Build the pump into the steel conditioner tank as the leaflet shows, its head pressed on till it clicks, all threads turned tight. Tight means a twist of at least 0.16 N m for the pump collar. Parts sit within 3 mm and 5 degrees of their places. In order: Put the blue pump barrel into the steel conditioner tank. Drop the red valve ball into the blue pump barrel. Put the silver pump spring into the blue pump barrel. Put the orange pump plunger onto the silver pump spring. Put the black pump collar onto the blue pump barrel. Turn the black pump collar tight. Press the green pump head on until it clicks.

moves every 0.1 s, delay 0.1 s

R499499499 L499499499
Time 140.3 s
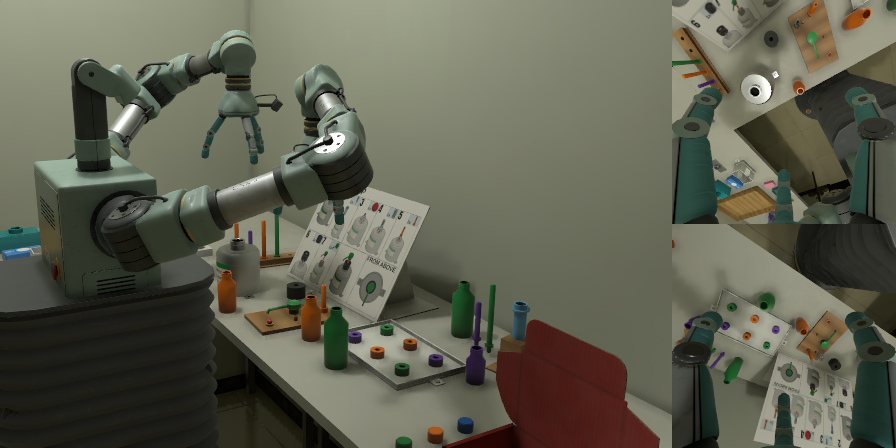C516 R493596615500600500450500587142t500418647i571541647m429541647e502561550 L445582693500600500550500413142t500582647i571459647m429459647e387546726

R499497499 L499497499
R499491499e500492501 L499491499e502492500
R499482499e500484501 L499482499e502483500
R499473500e500475502 L499473499e502475499
R499468499e499472502 L499468499e502472498
R499469499e499472502 L499469499e502473498
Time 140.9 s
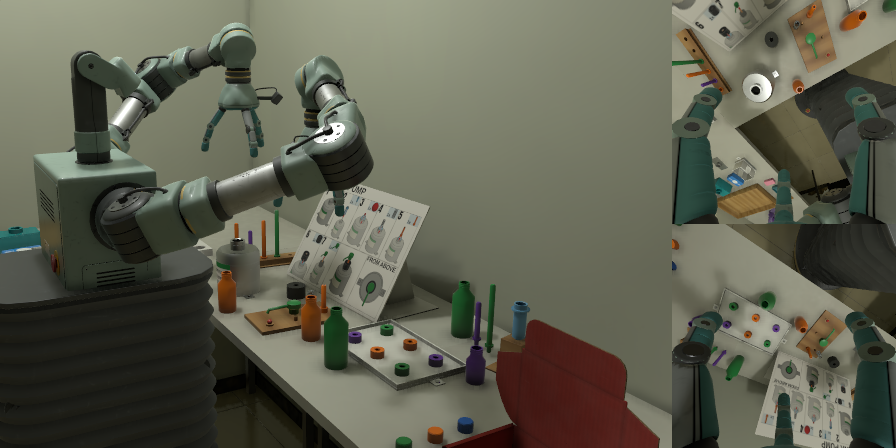C516 R494591615500600500450500587142t500418647i571541647m429541647e502556550 L445576693500600500550500413142t500582647i571459647m429459647e387541726

R499473499e500475501 L499473500e502475499
R499476500e501477501 L499476499e502477500
R499476500e501477501 L499476499e502477500
R499476499e501477501 L499475499e502477500
R499478499e501479501 L499478499e502478501
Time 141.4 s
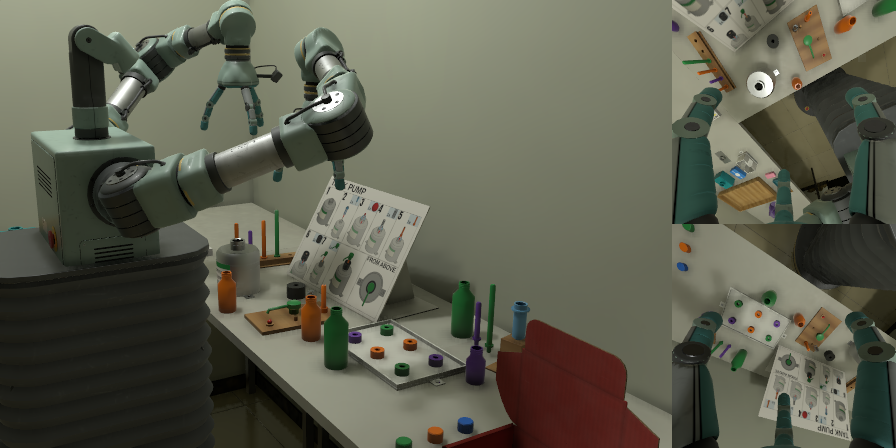C516 R494577615500600500450500587142t500418647i571541647m429541647e502541550 L445563693500600500550500413142t500582647i571459647m429459647e387527725

R499484499e502484501 L498484499e502483503
hold
L499497500
hold
hold
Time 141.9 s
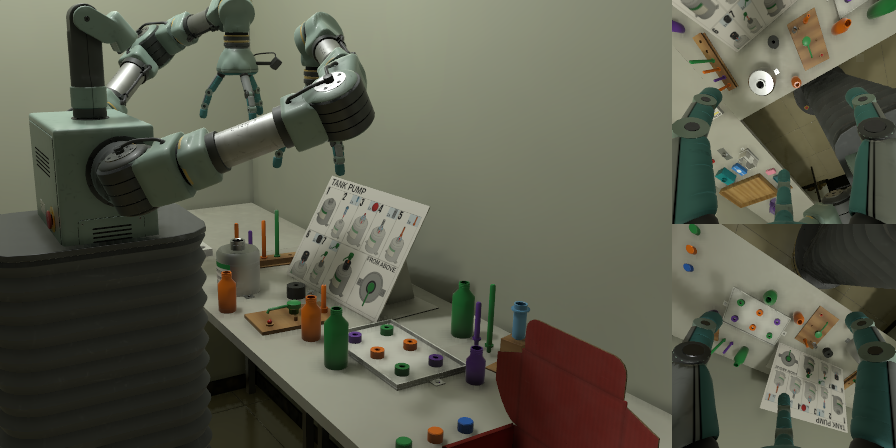C516 R494572615500600500450500587142t500418647i571541647m429541647e502537550 L445558693500600500550500413142t500582647i571459647m429459647e387522726

hold
hold
R498498499 B500500501
B499499506
B498497514
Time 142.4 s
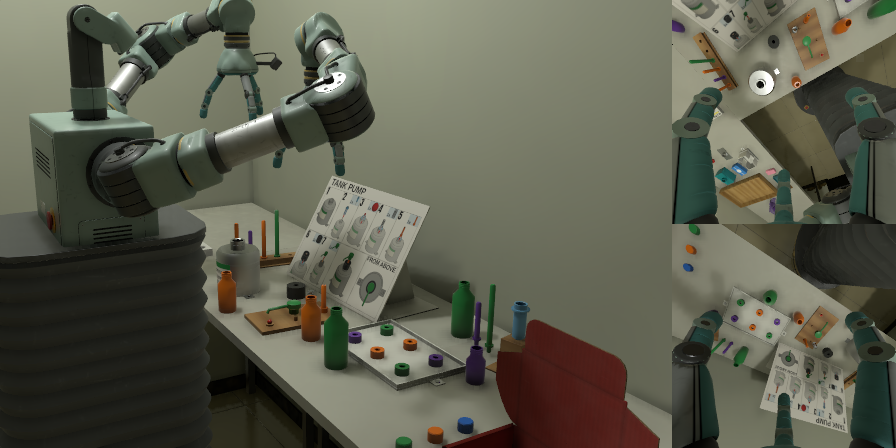C516 R493572615500600500450500587142t500418647i571541647m429541647e502537550 L444558693500600500550500413142t500582647i571459647m429459647e387522726

B496494523
B495492531
B494491538
B493490545
B492488552
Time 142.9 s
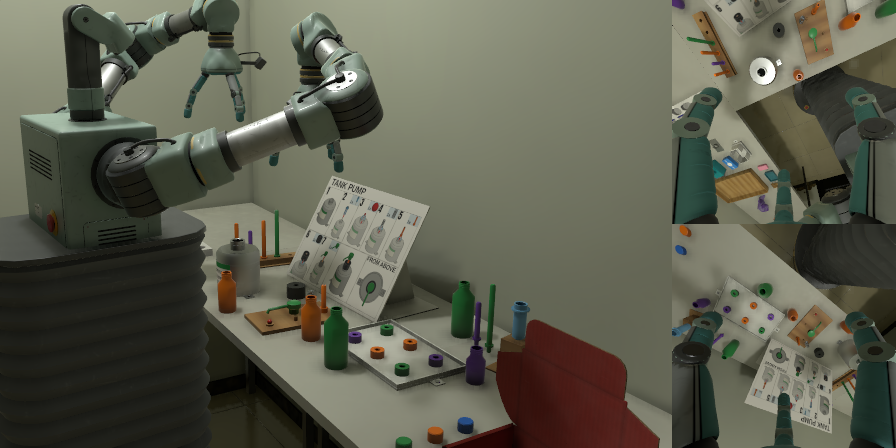C516 R490572624500600500439500580142t500418647i571541647m429541647e507537560 L432558695500600500560500420142t500582647i571459647m429459647e370522720

B492486559
B491484564
B490483569
B489482574
B489482577
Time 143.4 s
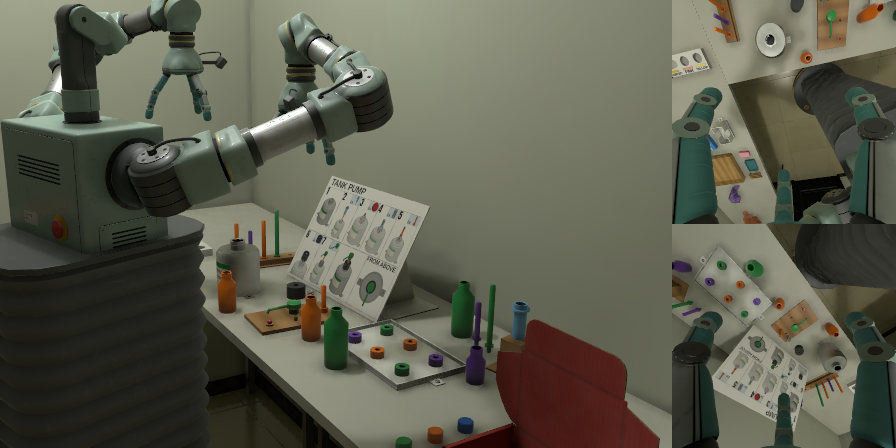C516 R483572639500600500424500564142t500418647i571541647m429541647e513537577 L410558696500600500576500436142t500582647i571459647m429459647e347522708

B489481580
B489480581
B488480583
B488480583
B488480582
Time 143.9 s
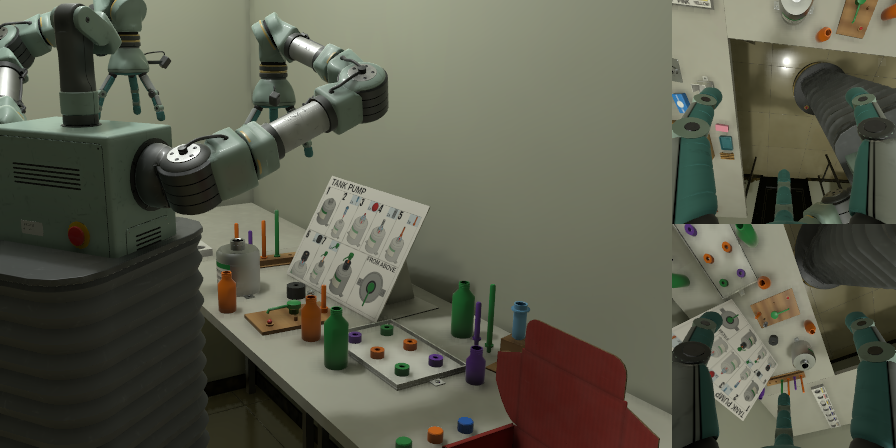C516 R467572655500600500408500538142t500418647i571541647m429541647e514537606 L380558687500600500592500462142t500582647i571459647m429459647e317522681

B489481580
B489481578
B489482575
B490483571
B491484567
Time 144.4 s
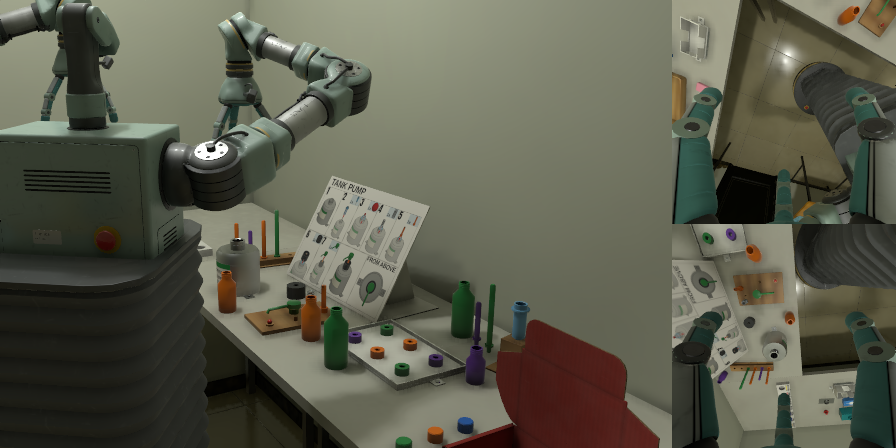C516 R448572666500600500400500510142t500418647i571541647m429541647e507537633 L355558671500600500600500490142t500582647i571459647m429459647e297522646

B491485561
B492487555
B493489548
B494491541
B495492534
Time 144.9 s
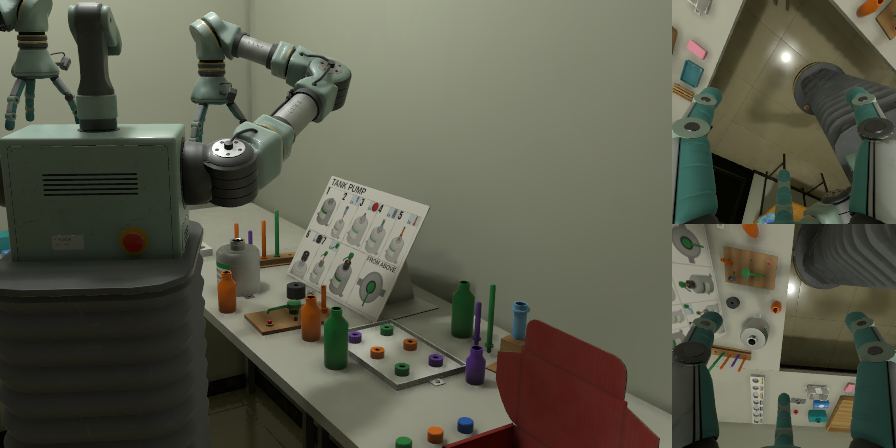C516 R431572670500600500401500487142t500418647i571541647m429541647e495537653 L340558654500600500599500513142t500582647i571459647m429459647e288522613

B496494526
B497496518
B498498509
hold
hold
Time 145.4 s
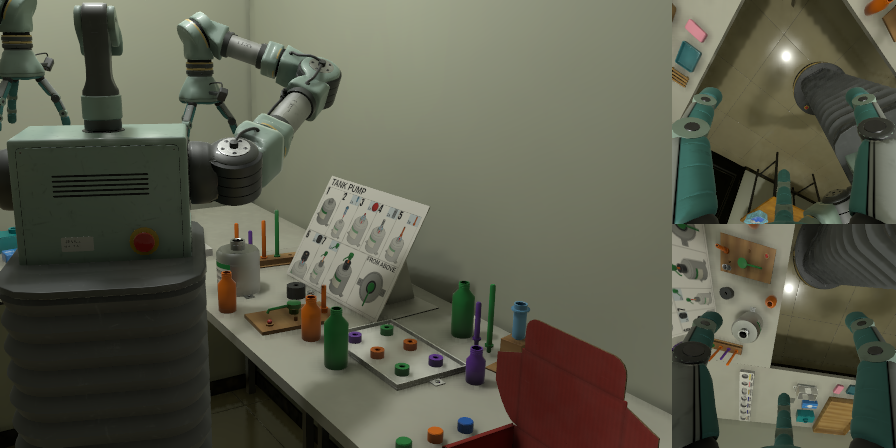C516 R427572670500600500402500481142t500418647i571541647m429541647e491537657 L337558649500600500598500519142t500582647i571459647m429459647e287522605

hold
R509501503500499500500t500508500i493496500m507496500
R519504507t500512500i490494500m510494500
R534507514500498500500t500511500i490494500m510494500
R546510519500497500500t500508499i491495499m509495499
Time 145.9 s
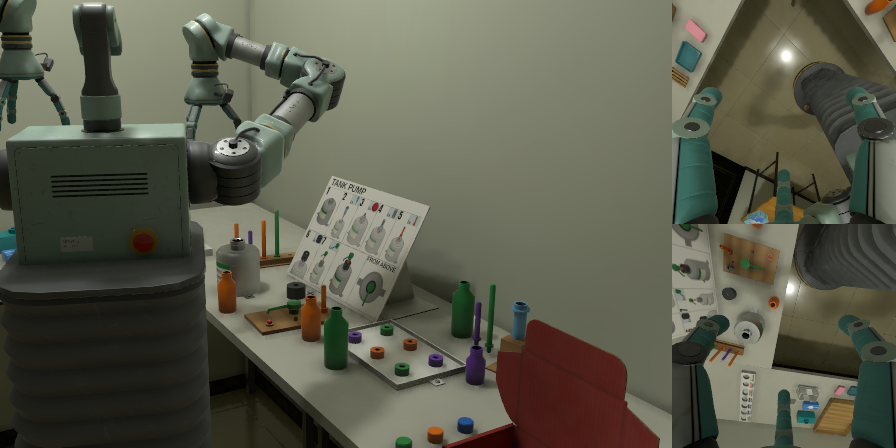C516 R433574673500600500402500480125t500429647i561535647m439535647e496538655 L337558650500600500598500519142t500582647i571459647m429459647e287522605

R555513522500496500500t500506500i491495500m509495500
R559514522500495500500t500505500i491495500m509495500
R560514521501495500500t500506500i490494500m510494500
R560514520501495500500t500507500i490494500m510494500
R560514517501496500500t500508500i490494500m510494500
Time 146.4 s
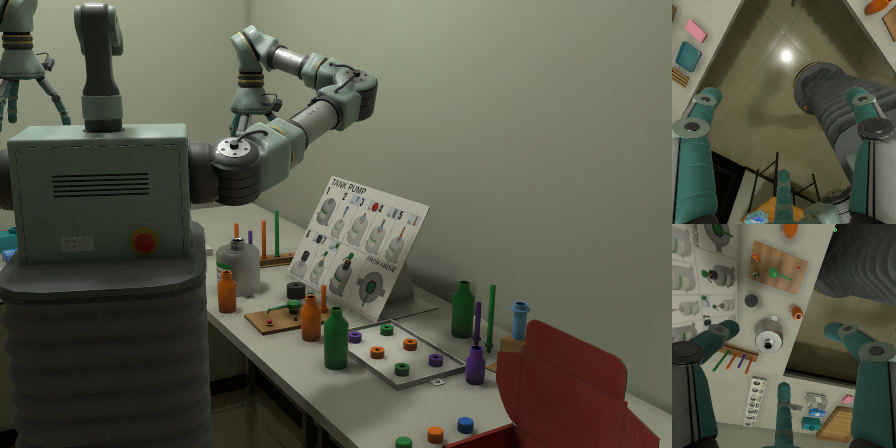C516 R456580682500600500404499474101t500438647i549528647m451528647e511542647 L337558650500600500598500519142t500582647i571459647m429459647e287522605

R561514515500496499500t500508500i490494500m510494500
R562514512500496499500t500508500i490494500m510494500
R562513510500495499500t500508500i490494500m510494500
R563513507501495500500t500509500i489494500m511494500
R563513504501496500500t500511500i489494500m511494500
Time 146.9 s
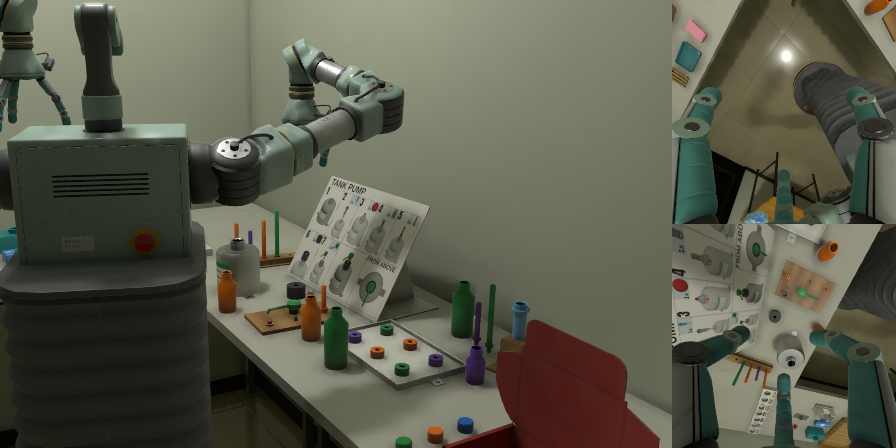C516 R485587689500600499406499467070t500450647i534520647m466520647e524547636 L337558650500600500598500519142t500582647i571459647m429459647e287522605

R563513500501496499500t500512500i491495500m509495500
R563514497500496499500t500512500i495497500m505497500
R562514493500495499500t500512500i497498500m503498500
R561514489500495499500t500504499i494497498m506497498
R560513484500495499500t500515495i480488491m520488491
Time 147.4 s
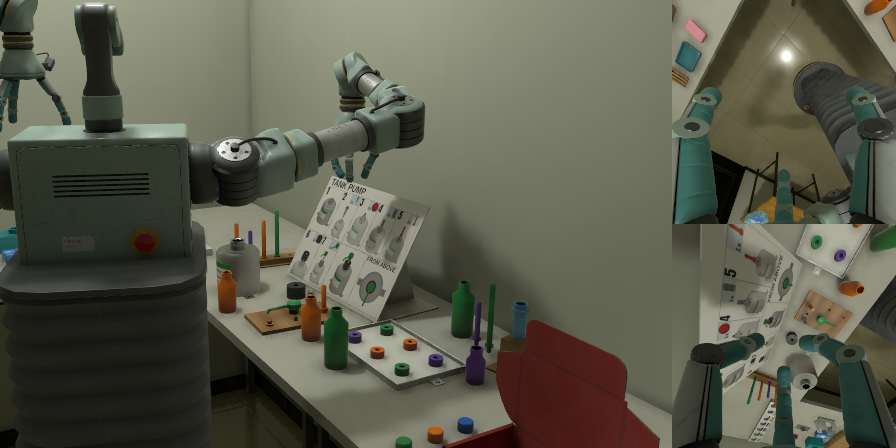C516 R514594689499600500408499460042t500468647i524514647m476514647e534553625 L337558650500600500598500519142t500582647i571459647m429459647e287522605

R560513479500496499500t500503500i498499500m502499500
R558513475500496500500t500512497i490494495m510494495
R557513471500496500500t500497502i511506504m489506504
R554513467500496499500
R552514463500495499500
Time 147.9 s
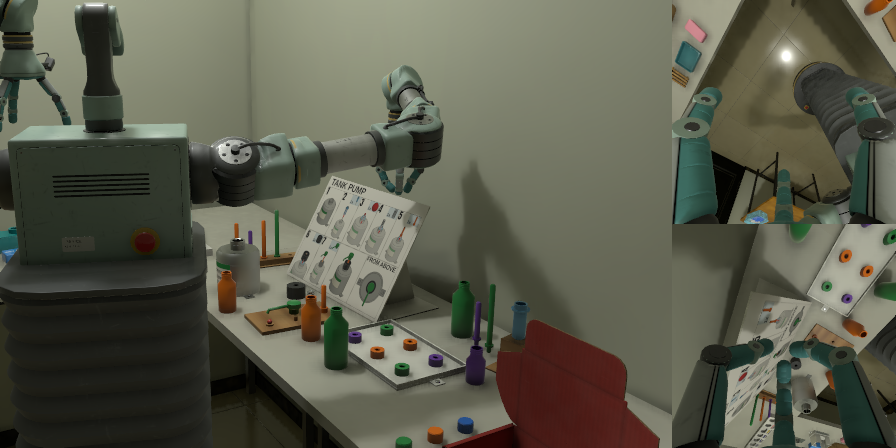C516 R544601677499600500411499454030t500475646i519511645m481511645e543562609 L337558650500600500598500519142t500582647i571459647m429459647e287522605

R548516460500495499500t500498501
R545518458500495500500
R542519455500496500500
R541519453500496500500e507520466
R538518450500496499500e505515461
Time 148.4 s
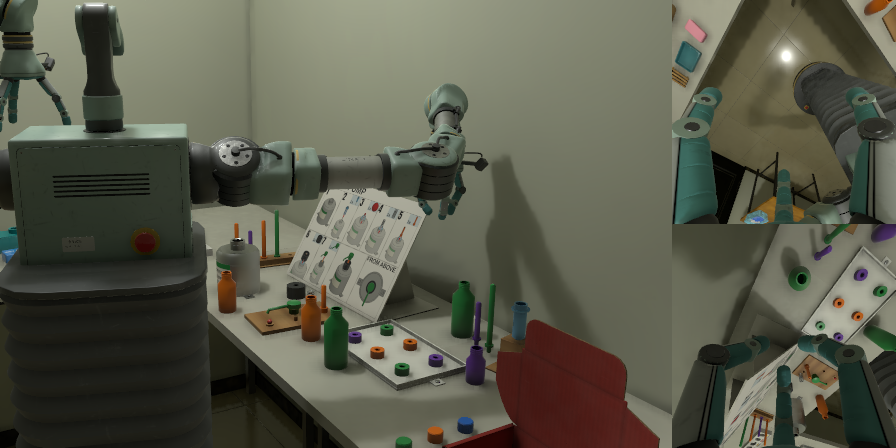C516 R563609660499600500414499448038t500473646i523513646m477513646e546573597 L337558650500600500598500519142t500582647i571459647m429459647e287522605

R536518448500495499500e504508458
R533517447500495499500e503502458
R532518445500496499500e502498458
R530518445500496499500e499495456
R528518444500496500500e497496458
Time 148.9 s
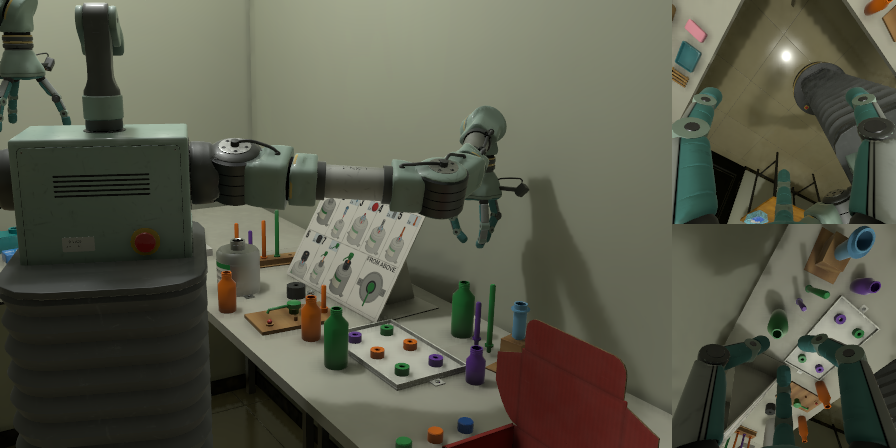C516 R581619634500600500419500442038t500473646i523513646m476513646e548576574 L337558650500600500598500519142t500582647i571459647m429459647e287523606

R526518443500496500500e496500462
R525518442500496500500e494505464
R522518443500496500500e494507468
R520517446500496500500e493507471
R515514455500497500500
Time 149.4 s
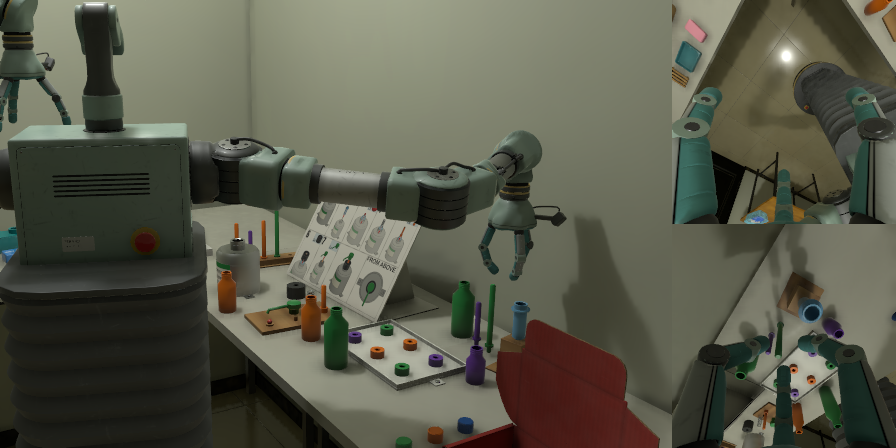C516 R591627611500600500422500437038t500473646i524513646m476513646e546577560 L337558650500600500598500519142t500582647i571459647m429459647e287522606

R510510467500497499500
R505505481
hold
hold
hold
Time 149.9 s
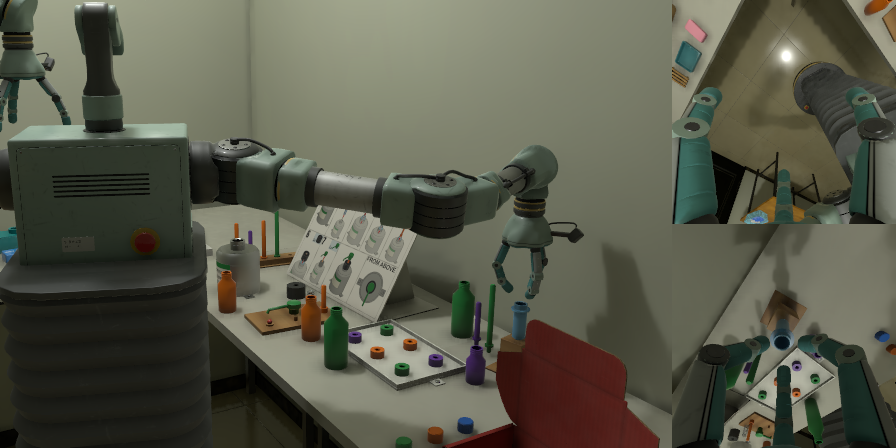C516 R595631600500600500424500435038t500473646i524513646m476513646e544579552 L337558650500600500598500519142t500582647i571459647m429459647e287522606

hold
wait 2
R499497498
hold
R498497499
hold
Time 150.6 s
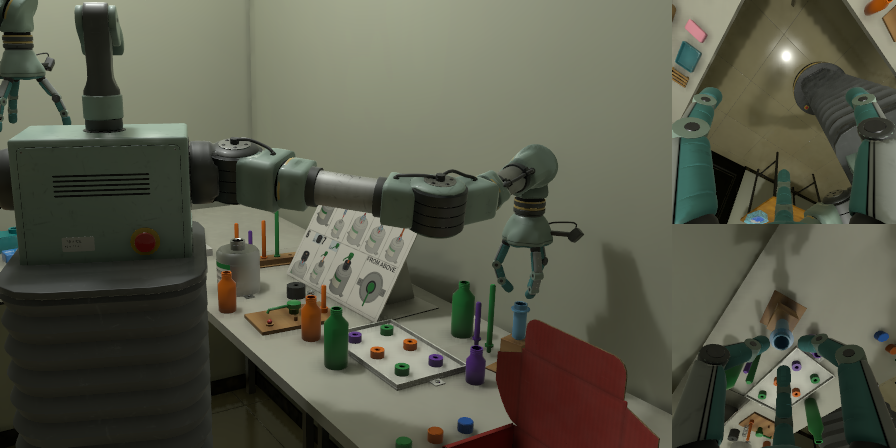C516 R595631600500600500424500435038t500473646i524513646m476513646e543578552 L337558650500600500598500519142t500582647i571459647m429459647e287522606

R499498499
hold
hold
R499507500
R498515501
R498521501
